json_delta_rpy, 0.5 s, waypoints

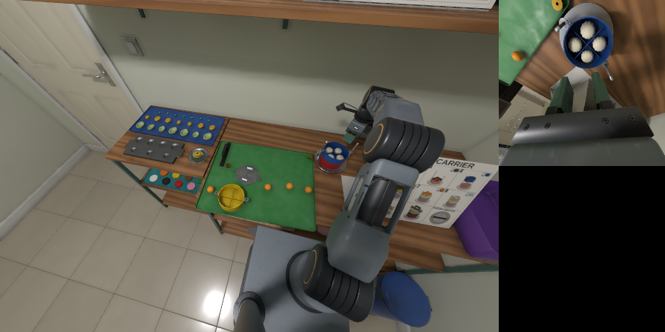R 623 -113 216, 1 0 -100, 89 -47 1, 34. Base. Head 14 55. Camera 9 184 744, 55 14 -82, 25 -97 0

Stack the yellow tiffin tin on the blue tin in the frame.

{"arm": {"position": {"x": -87.9, "y": 114.1, "z": -19.0}, "rotation": {"roll": 0.1, "pitch": 0.3, "yaw": -15.2}, "grip": 0.27}}
